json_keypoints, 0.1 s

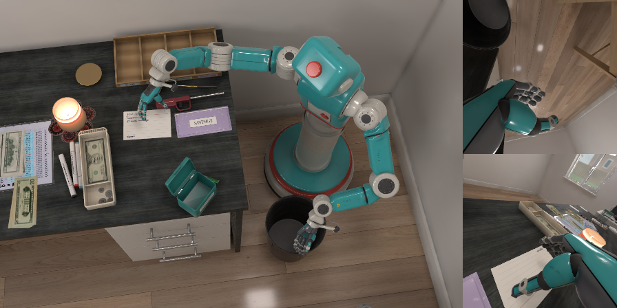R 467 -379 836, 22 41 -89, 93 -36 6, 63, tips 10 -7 81, 14 69 82, 3 70 83, -8 70 81, -18 67 69. L 477 223 583, 95 31 -4, -4 22 97, 30, tips 9 -11 82, 14 -51 83, 3 -51 83, -8 -52 80, -19 -53 72. Camera 912 260 2253, -31 -24 -92, -61 79 0
{"right": {"points": [440.6, -427.8, 942.5, 428.2, -363.9, 833.4, 505.7, -394.1, 838.7], "thumb": [9.5, -7.3, 81.4], "index": [14.0, 69.5, 81.9], "middle": [3.0, 69.8, 83.0], "ring": [-8.0, 70.3, 80.5], "little": [-17.9, 66.5, 68.7]}, "left": {"points": [363.0, 185.6, 587.1, 475.9, 228.9, 607.2, 477.7, 217.9, 558.5], "thumb": [9.4, -11.1, 82.0], "index": [13.9, -51.0, 82.9], "middle": [2.7, -51.1, 82.8], "ring": [-8.3, -51.7, 80.3], "little": [-18.6, -53.0, 72.4]}}

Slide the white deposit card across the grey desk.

{"right": {"points": [446.8, -436.7, 925.5, 434.8, -370.5, 817.7, 511.9, -402.1, 822.0], "thumb": [9.6, -6.7, 81.3], "middle": [3.0, 69.9, 83.0], "little": [-18.5, 68.5, 67.3]}, "left": {"points": [363.0, 185.6, 587.0, 475.9, 228.9, 607.1, 477.8, 217.9, 558.5], "thumb": [9.5, -10.9, 82.0], "index": [13.8, -50.8, 83.1], "middle": [2.7, -51.0, 82.9], "ring": [-8.3, -51.5, 80.3]}}
